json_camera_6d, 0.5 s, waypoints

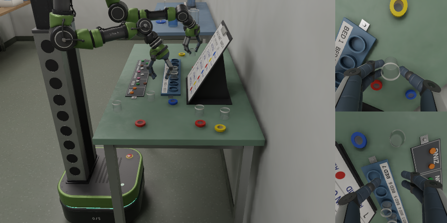R -35 -170 1448, 2 87 50, -97 -11 23, 43, tips 0 -31 145, 12 30 146, -12 30 147. L 148 -363 1809, 3 87 49, 89 -25 38, 30, tips 0 24 145, 12 -23 146, -12 -23 146. Base. Camera 655, -2 -87 -49
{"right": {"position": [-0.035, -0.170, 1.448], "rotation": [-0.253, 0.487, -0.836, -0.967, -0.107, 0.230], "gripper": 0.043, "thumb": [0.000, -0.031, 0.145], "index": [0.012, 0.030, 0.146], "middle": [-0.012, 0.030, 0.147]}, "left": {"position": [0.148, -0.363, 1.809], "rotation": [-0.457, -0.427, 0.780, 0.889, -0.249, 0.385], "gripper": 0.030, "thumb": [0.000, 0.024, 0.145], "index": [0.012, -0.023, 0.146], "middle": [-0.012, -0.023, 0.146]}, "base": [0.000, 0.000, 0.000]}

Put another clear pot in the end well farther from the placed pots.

{"right": {"position": [-0.077, -0.115, 1.386], "rotation": [-0.254, 0.478, -0.841, -0.967, -0.110, 0.230], "gripper": 0.044, "thumb": [0.000, -0.031, 0.145], "index": [0.012, 0.030, 0.146], "middle": [-0.012, 0.030, 0.147]}, "left": {"position": [0.045, -0.348, 1.802], "rotation": [-0.430, -0.434, 0.791, 0.902, -0.232, 0.364], "gripper": 0.016, "thumb": [0.000, 0.017, 0.143], "index": [0.012, -0.017, 0.145], "middle": [-0.012, -0.017, 0.145]}, "base": [0.000, 0.000, 0.000]}
